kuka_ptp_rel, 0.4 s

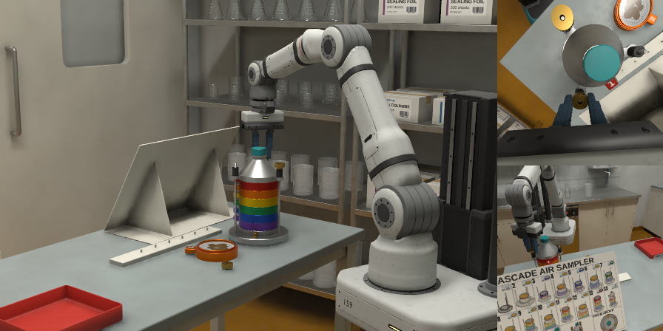R joints 90 29 81 0 70 -167, 57 -587 219, 1 0 -100, 97 -24 1, 25. Torso joints 430. Base. Camera 1144 1181 621, -50 -84 -20, -86 51 0

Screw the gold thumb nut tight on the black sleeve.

PTP_REL {A1 -0.09, A2 -0.04, A3 0.02, A4 -0.04, A5 -0.04, A6 18.56}
GRIP(15.5)
